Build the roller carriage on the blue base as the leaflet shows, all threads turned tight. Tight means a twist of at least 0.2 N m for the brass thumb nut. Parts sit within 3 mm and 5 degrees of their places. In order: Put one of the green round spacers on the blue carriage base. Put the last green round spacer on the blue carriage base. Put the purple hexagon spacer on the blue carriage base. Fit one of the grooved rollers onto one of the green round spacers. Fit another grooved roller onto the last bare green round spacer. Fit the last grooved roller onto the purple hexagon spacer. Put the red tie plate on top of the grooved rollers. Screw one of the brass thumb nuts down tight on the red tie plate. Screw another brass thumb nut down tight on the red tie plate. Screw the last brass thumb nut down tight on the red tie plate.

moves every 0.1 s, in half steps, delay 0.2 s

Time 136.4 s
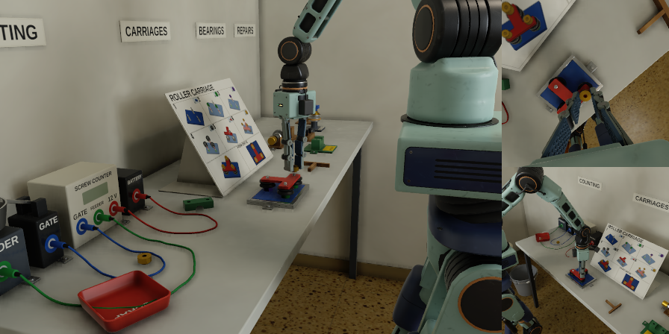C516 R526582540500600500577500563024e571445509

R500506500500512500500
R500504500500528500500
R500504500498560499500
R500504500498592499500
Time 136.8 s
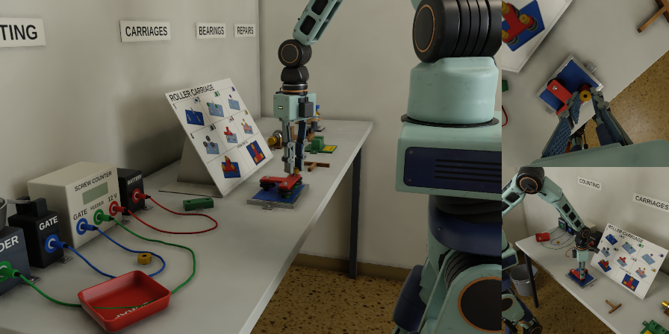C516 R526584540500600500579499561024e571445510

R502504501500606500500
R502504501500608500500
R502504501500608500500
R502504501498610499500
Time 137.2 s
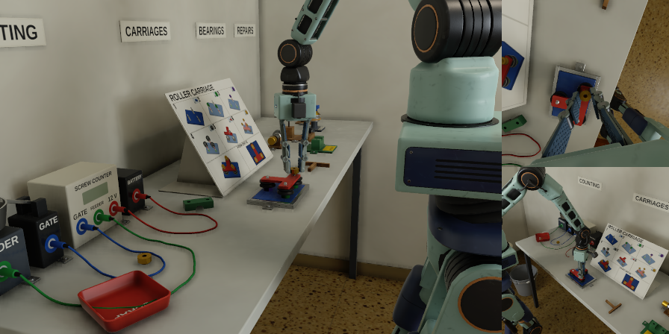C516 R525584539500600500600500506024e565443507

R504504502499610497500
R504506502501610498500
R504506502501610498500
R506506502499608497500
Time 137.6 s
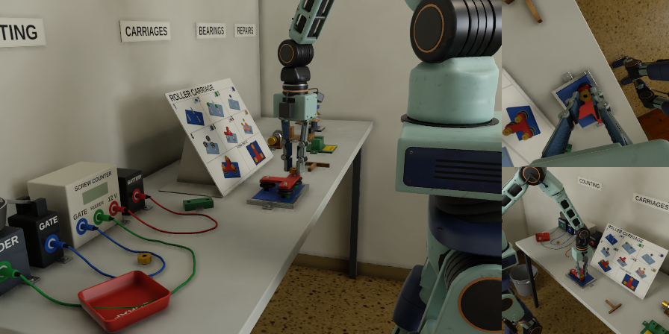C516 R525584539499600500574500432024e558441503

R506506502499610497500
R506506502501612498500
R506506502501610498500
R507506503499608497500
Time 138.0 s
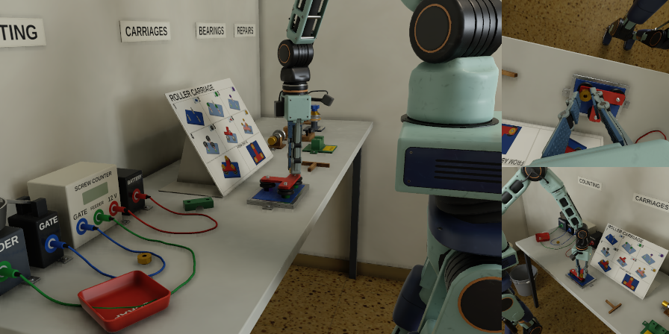C516 R525584539499600500502500400024e550441499

R507506503501610498500
R507504503501610498500
R509504504501610498500
R509504504501608498500
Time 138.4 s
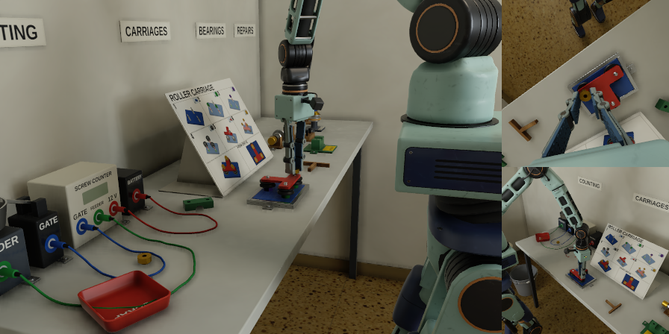C516 R525584539499600500429499430024e543441495

R509504504501610498500
R509504504501610498500
R509504504501612498500
R511504505502608496500
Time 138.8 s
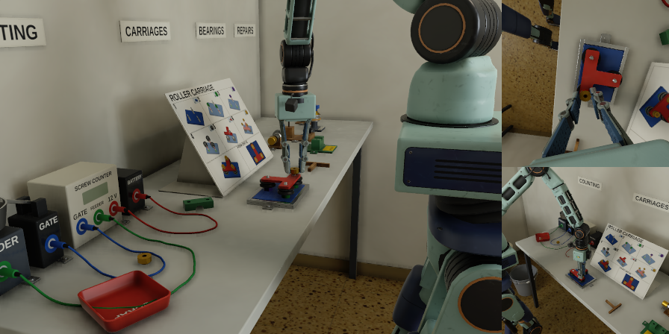C516 R525584539499600500400499502024e535442490

R511504505502610496500
R511504505501612498500
R514504503502610496500
R514504503502610496500
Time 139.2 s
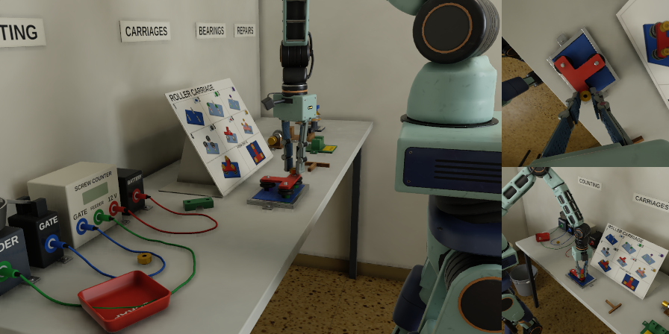C516 R524584539499600500433499574024e527445486

R514504503502610496500
R514504503502610496500e456532475
R514504503502610496500
R514504503502610496500
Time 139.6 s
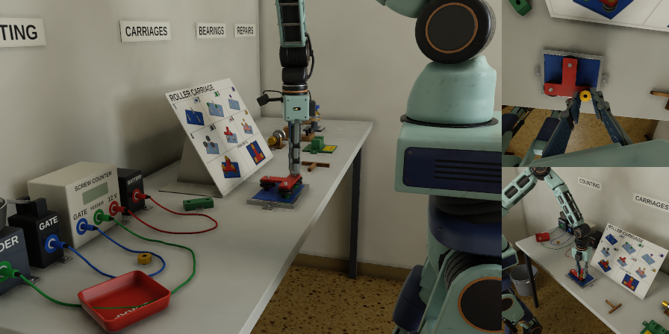C516 R524584539498600499508501600024e520450481

R514504503502610496500
R514504503502604496500
R514504503502566496500
R514504503502524496500
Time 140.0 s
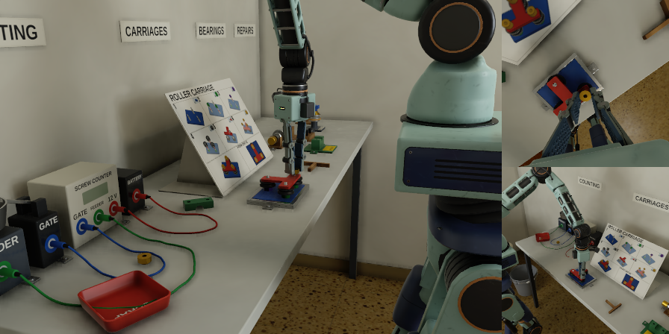C516 R524584539498600499577502564024e513455476

hold
hold
R514504503500498496519
R514504503500494496500
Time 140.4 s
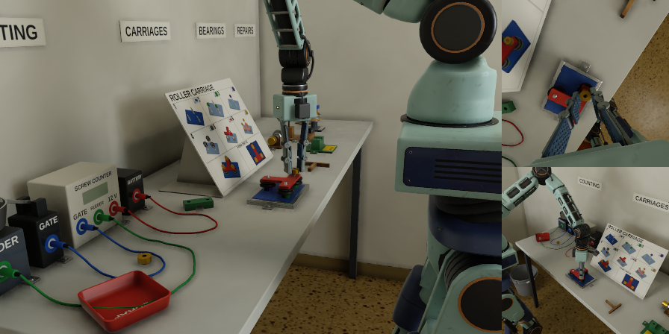C516 R524584539498600500592502539024e511457475

R512504503502488496500
R504502502501478498500
R498500499500444500500
R498500499498410499500
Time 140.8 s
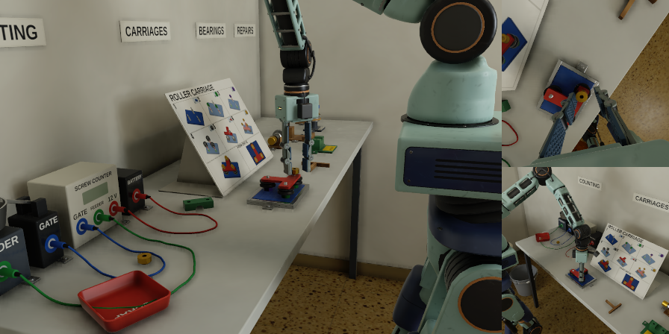C516 R526585540500600500590500543044e511457476

R500498500498394499500e524478514
R500500500498390499500
R500500500500390500500
R498500499497392501500
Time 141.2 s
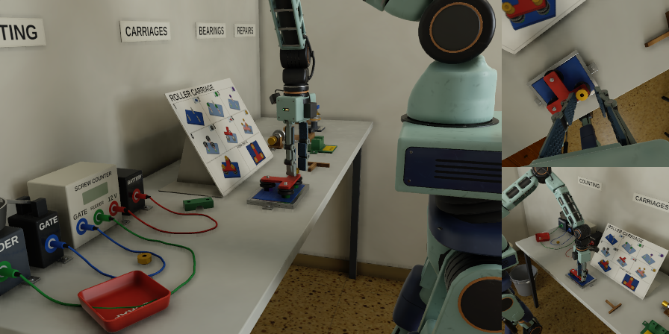C516 R526585539500600500552500585043e515454478

R498500499498392499500
R497500501498392499500
R500500500498392499500
R500498500497392501500
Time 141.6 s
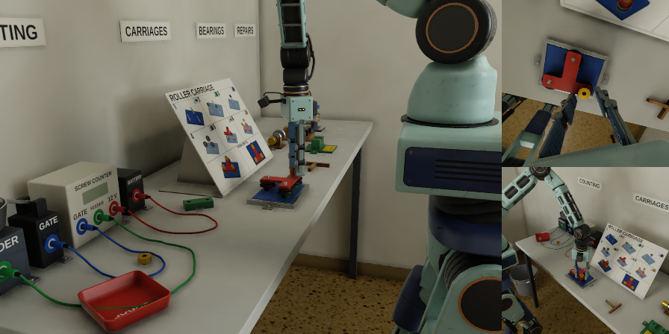C516 R526585539500600500463500593044e524448484

R498500499497390501500
R498500499499392502500
R498500499500392500500
R500500500500392500500e530490517
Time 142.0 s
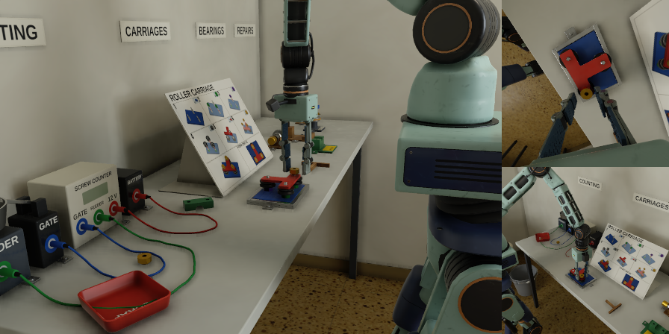C516 R526584540500600500411500545043e530445488

R500500500498392499500
R498500499498392499500
R498500499497392501500
R498500499499392502500
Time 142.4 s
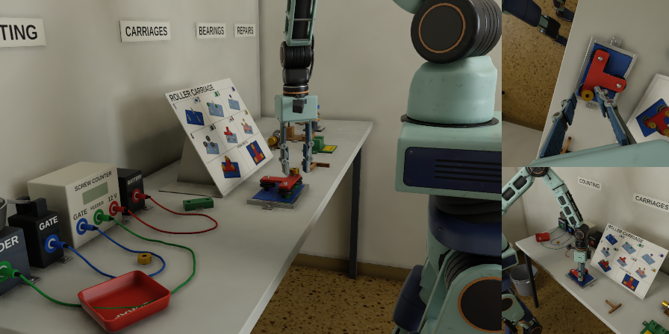C516 R526584539500600500406500466043e537442492

R500500500500392500500
R499500497500392500500
R498500499500392500500
R500500500499392502500
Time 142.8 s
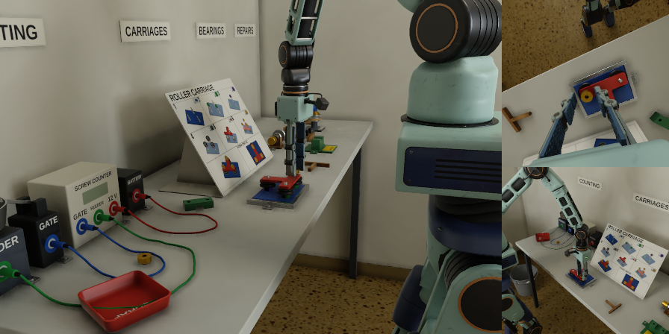C516 R526584540500600500461500408043e545441496

R498500499499390502500
R498500499500392500500
R498500499500394500500
R500500500500392500500e531504515
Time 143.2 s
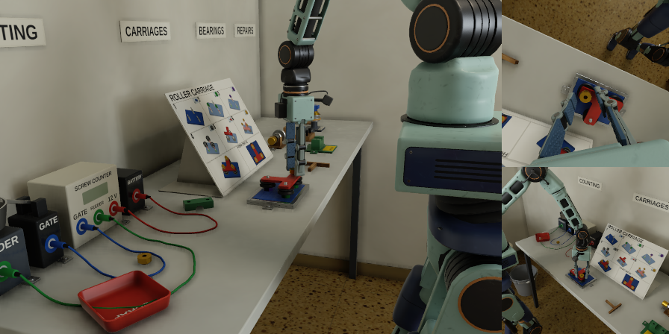C516 R526584540500600500541500409043e553441501

R500500500500392500500
R499500497500392500500
R498498499499392502500
R500498500499398502470
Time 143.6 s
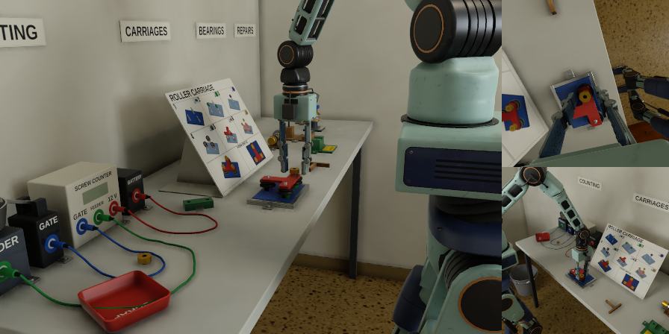C516 R526584540500600500595500467043e560442504

R500500500500432500500
R498502499500470500500
R498500499
hold
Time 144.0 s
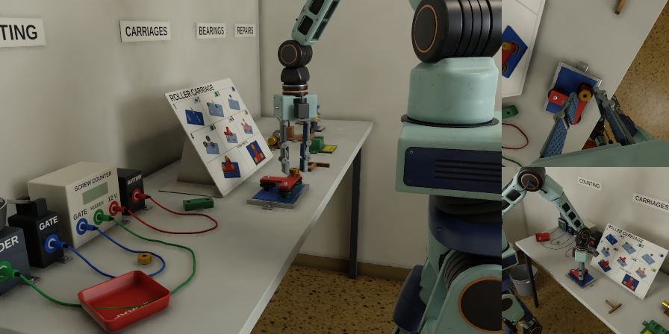C516 R526584540501600500594500535032e567444508

hold
R500500500500516500500
R500500500500536500500
R500500500500568500500
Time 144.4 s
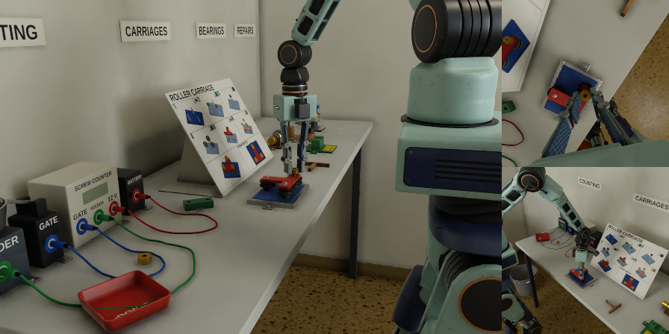C516 R526584540501600500592500538024e568444508

R500500500500594500500
R500500500500606500500
R502500501500608500500
R502500501501608498500
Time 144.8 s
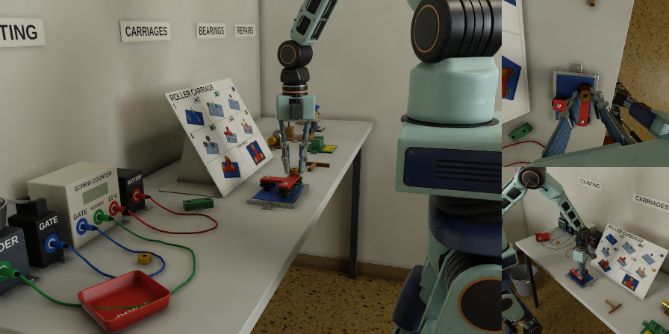C516 R525584539500600500600500492024e563443506

R502500501501608498500
R502500501498608499500
R504500502498608499500
R504500502501606498500
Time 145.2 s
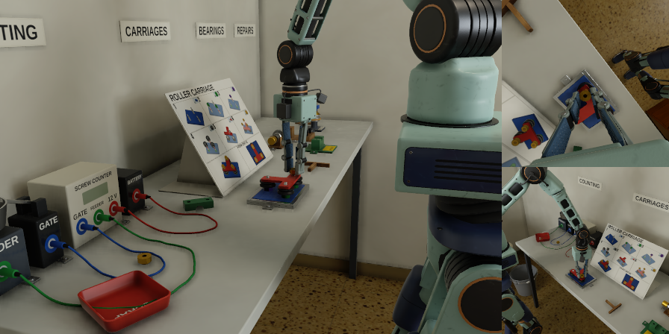C516 R525584539500600500562500422024e555441502

R504502502499608497500
R504502502499610497500
R504500500499610497500
R504500500501608498500
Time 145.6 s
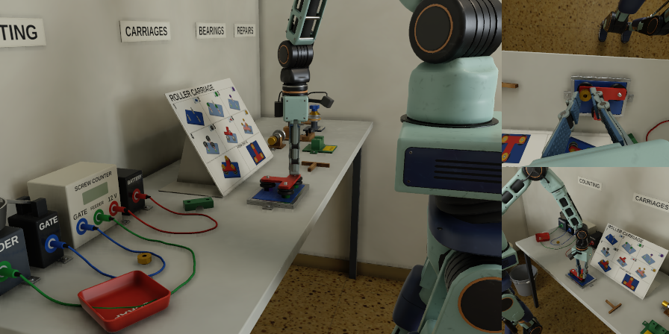C516 R525584539499600500486500401024e548441498

R504500500501610498500
R506500500499610497500
R506500500499610497500
R506500500501608498500
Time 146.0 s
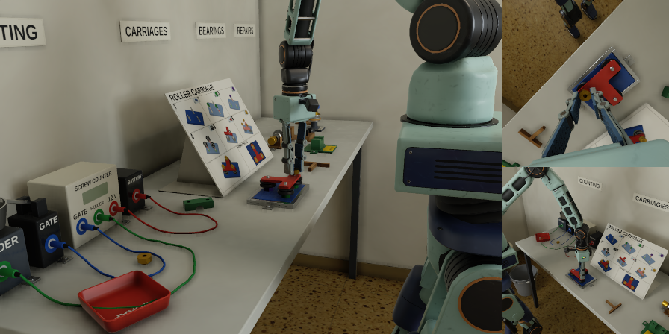C516 R525584539499600500418499443024e540442494

R504500500501608498500
R504500500501608498500
R504500500501608498500
R506500500501608498500
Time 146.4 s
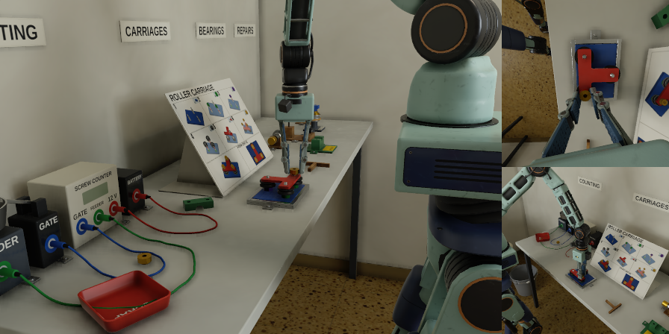C516 R524584539499600500402499521024e533444489

R506500500501608498500
R506500500501608498500
R504500500501608498500
R506500500502610496500e454528470
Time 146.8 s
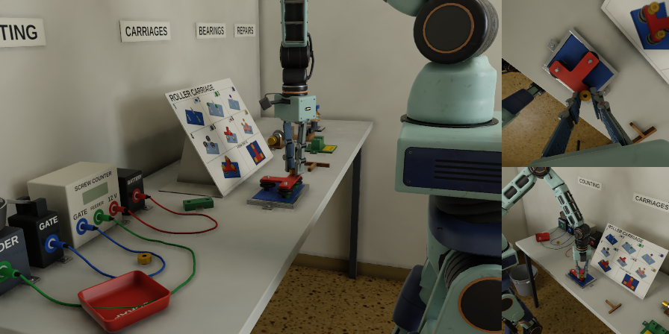C516 R524584539499600500449500586024e525447484

R506500502502610496500
R506500502501610498500
R506500502503610499500
R506500502503610497500
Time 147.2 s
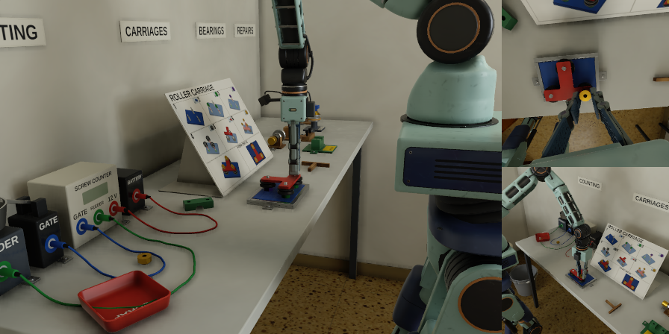C516 R524585539499600499528501596024e516452479

R506500502502600496500
R506500502501562498500
R506500502501522498500
hold
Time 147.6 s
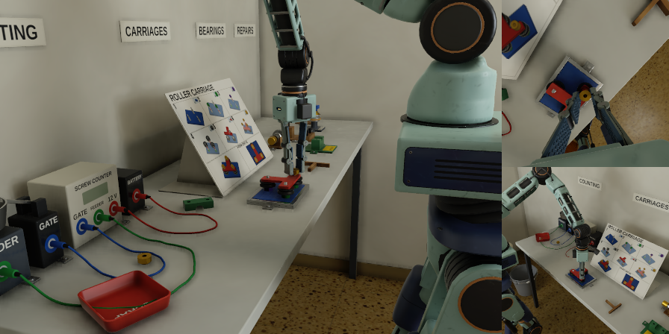C516 R524585539499600499588501547024e510457475

hold
R506500502501494498519
R506500502501490498500
R506500502501486498500
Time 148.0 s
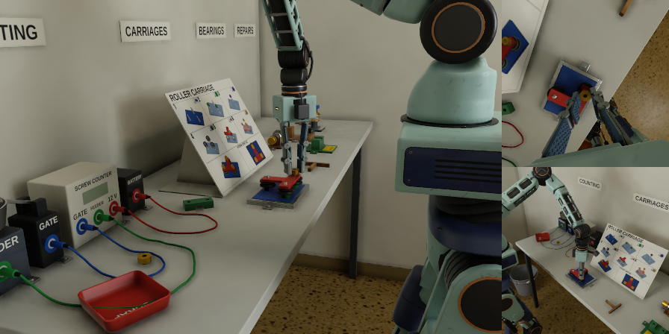C516 R524585539499600499593501538024e510458475

R503500499501476498500
R501500498501442498500
R501502498498410499500e518482514
R500502500498394499500
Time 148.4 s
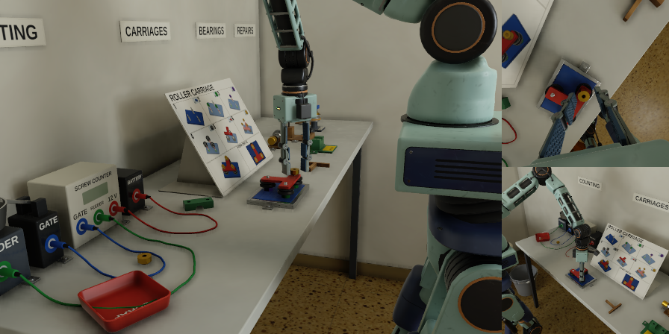C516 R525584539500600500588500548043e510457475

R500500500498392499500
R500500500498390499500
R500500500498390499500
R500500500497392501500
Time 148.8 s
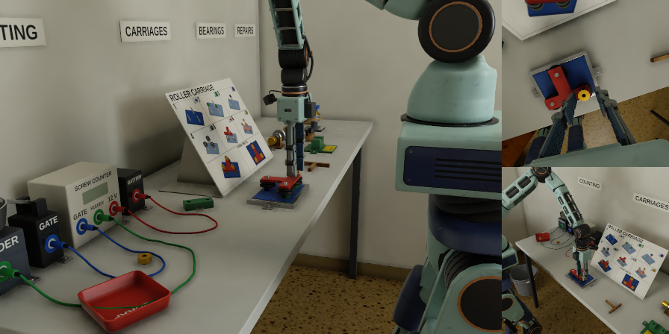C516 R525585539500600500534500594044e515452478

R500500500497390501500
R500500500498392499500
R498498499500392500500
R498500499498390499500
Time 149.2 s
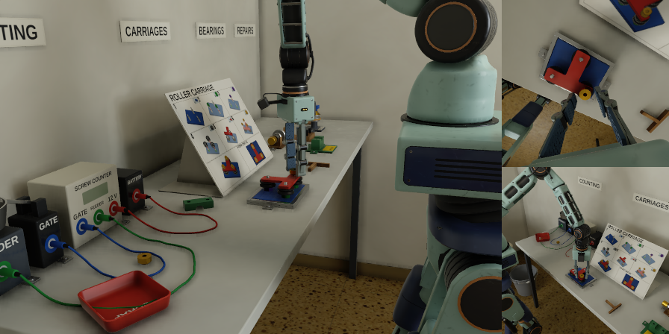C516 R525585539500600500453500588043e523447484

R500500500498392499500e531490519
R500500500497392501500
R500500500499392502500
R500500500500394500500
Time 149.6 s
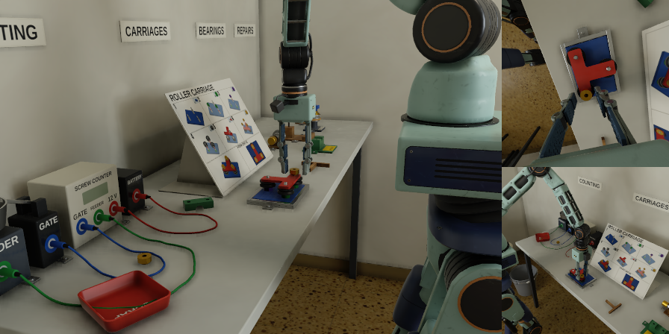C516 R525585539501600500403500526043e531444488

R498500499498394499500
R498500499498392499500
R500500500499392502500
R500500500499390502500
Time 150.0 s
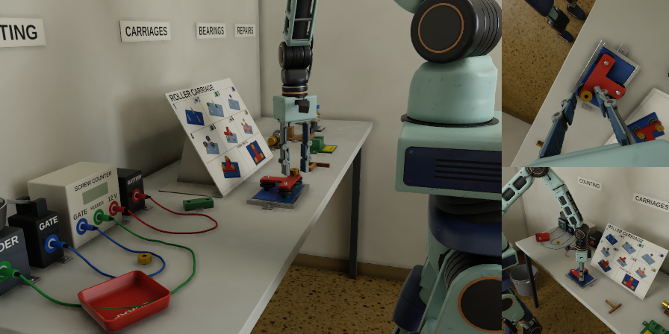C516 R525585539500600500415500448044e539442493

R501500498500392500500
R500500500500394500500
R498500499500392500500e530500517
R500500500500392500500
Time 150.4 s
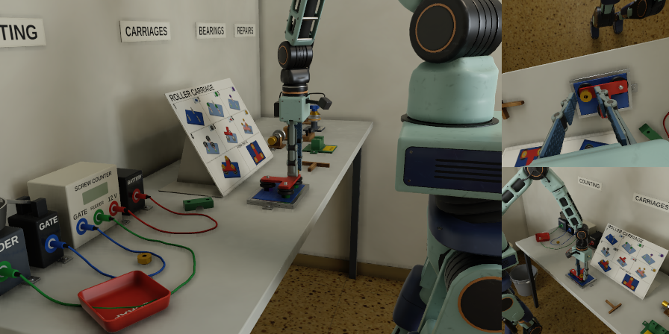C516 R525585539500600500491500400044e549441499

R499500497500392500500
R501500498499394502500
R500500500499394502500
R500500500500394500500
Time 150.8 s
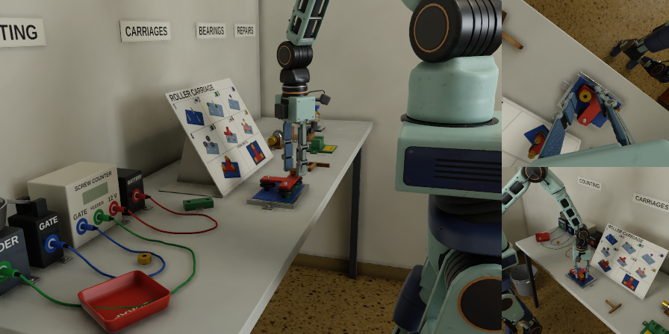C516 R525584539500600501559500419043e554441501

R498500499500392500500
R498500499500392500500e533510516
R500500500500400500470
R500500500499434502500
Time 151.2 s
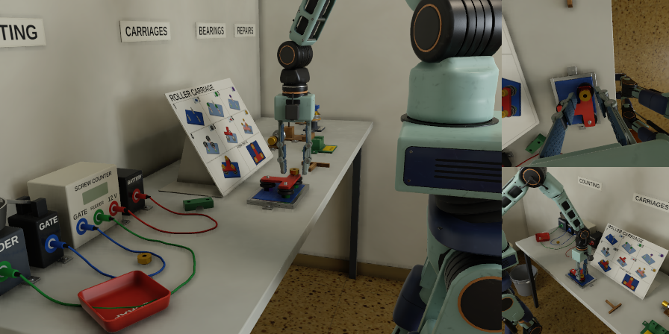C516 R525585539500600500599500487044e562443506

R500500500499470502500
R500500500500492500500
hold
hold
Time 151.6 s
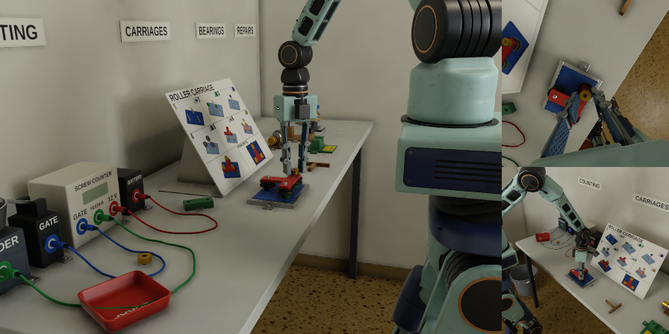C516 R526585540500600500593500538025e567445508

hold
hold
R500500500500516500500
R500500500500536500500
R500500500500566500500
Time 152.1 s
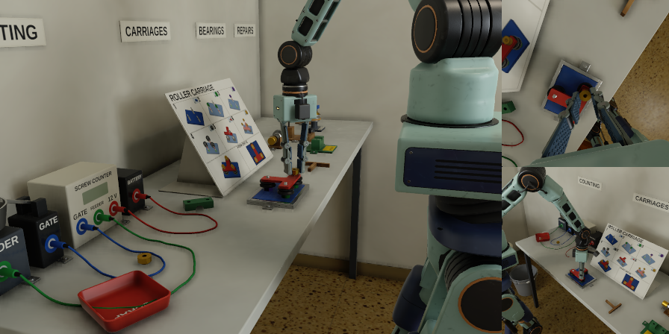C516 R526585540500600500592500538024e567445508

R500500500500594500500
R500500500500606500500
R500500500501606498500
R502502501499610497500
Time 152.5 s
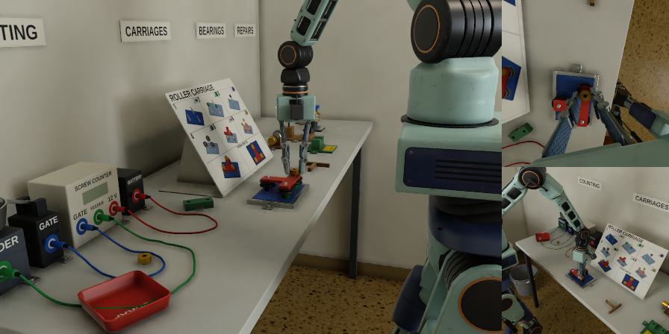C516 R526585539500600500600500491024e563443506

R502502501498608499500
R503502499498608499500
R503502499499608497500
R503502499499608497500
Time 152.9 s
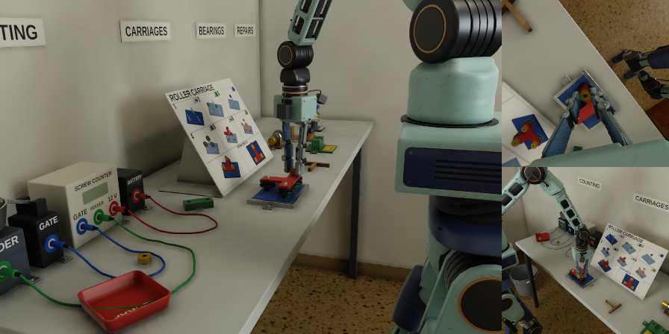C516 R525585539499600500562500422024e555442502

R504502500499608497500
R504502500499606497500
R504502500499608497500
R504502500499610497500
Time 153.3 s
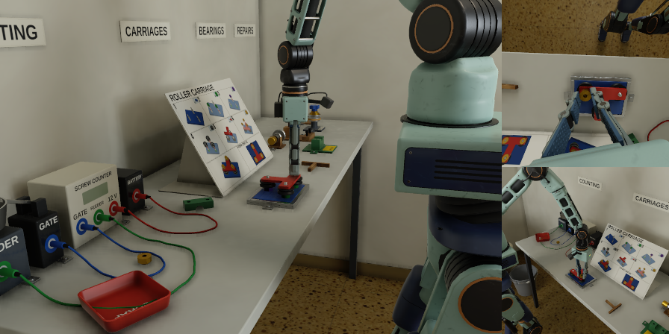C516 R525585539499600500485500401024e547441498

R505502498501608498500
R505502498501608498500
R505502498501608498500
R505502498501608498500
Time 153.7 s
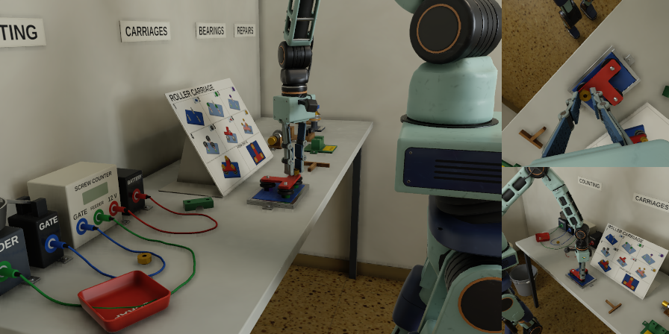C516 R525585539499600500417500444024e540442493

R505502498501608498500
R505502498500606500500
R505500498500608500500
R505502498501608498500
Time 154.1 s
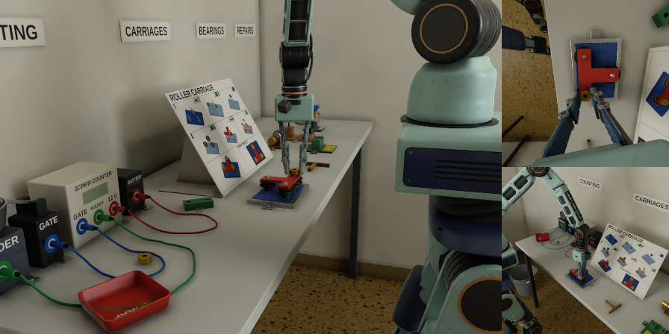C516 R524585539500600500402500522024e532444489

R504502500501608498500
R504500500501610498500
R504500500501608498500
R504500500503608499500
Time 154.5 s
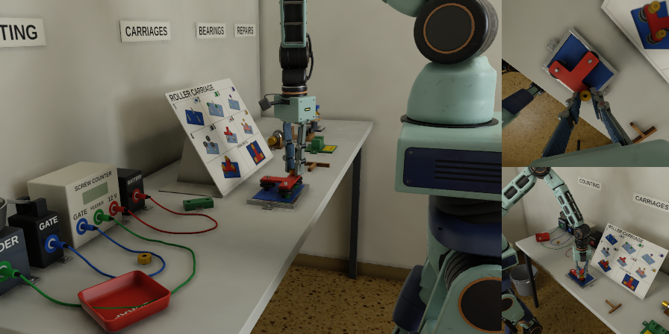C516 R524585539499600500449500586024e524447484

R504500500503608499500e461528475
R504500500503608499500
R504500500501608498500
R504500500501610498500
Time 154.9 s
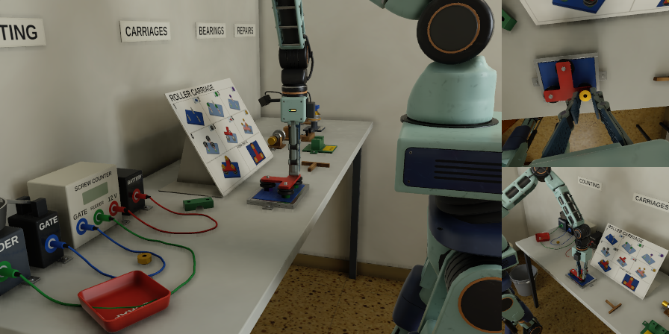C516 R524585539499600500528501596024e516452479

R504500500502600496500
R506500500501562498500
R506500500501522498500
R506500500501504498500
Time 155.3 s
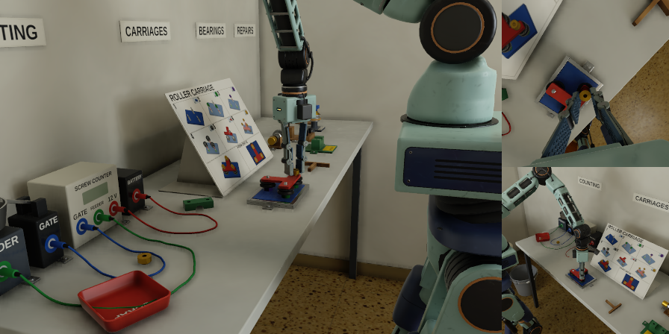C516 R524585539499600500588501547024e510458475

hold
R506500500501498498519
R506500500501494498500
R503500499501490498500
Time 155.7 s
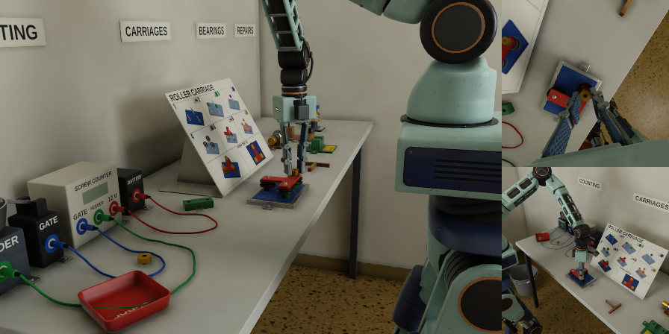C516 R524585539499600500593501537024e509458474

R499502497499486497500
R501502498498476499500
R502500501500444500500
R502500501500410500500
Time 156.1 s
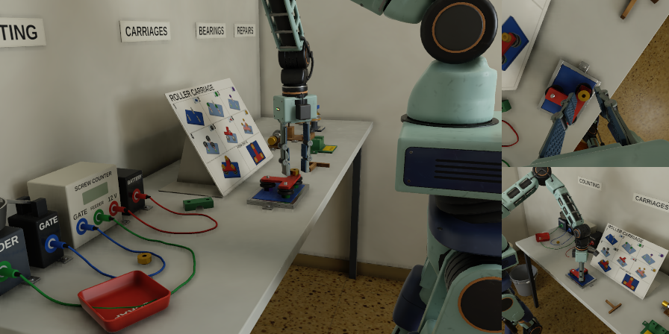C516 R525585539500600500590500543044e510458474

R499500497498394499500e524480516
R500500500498392499500
R499500502498390499500
R500500500498390499500
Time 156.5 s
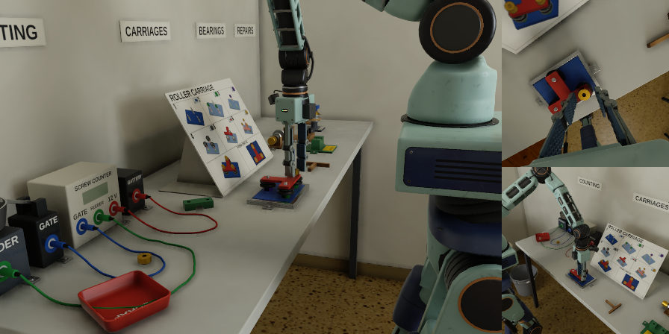C516 R525585539500600500552500586044e514454477

R500500500498392499500
R500500500498392499500
R500500500497392501500
R498500499497392501500
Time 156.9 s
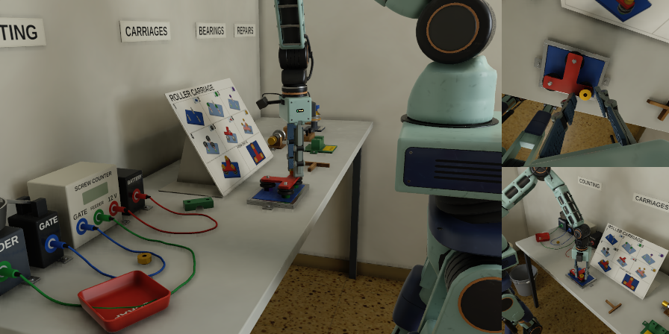C516 R525585539500600500472500596043e521449482

R500500500498390499500
R500500500500392500500
R500500500497392501500
R500500500497392501500e531490519
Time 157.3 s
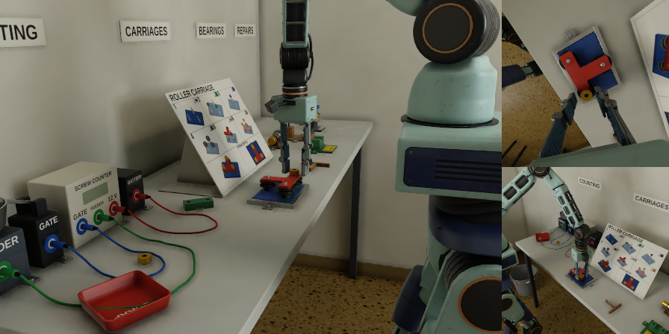C516 R525585539500600500411500545043e529445487

R499500502500392500500
R498500499500390500500
R498500499498392499500
R500500500500392500500
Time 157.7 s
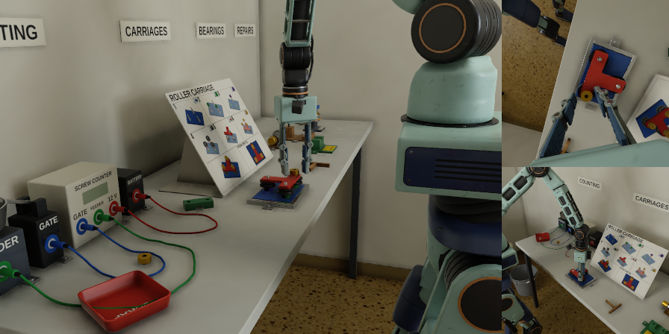C516 R525585539500600500406500466044e536443491

R500500500499392502500
R501500498497392501500
R500500500500392500500
R498500499500390500500
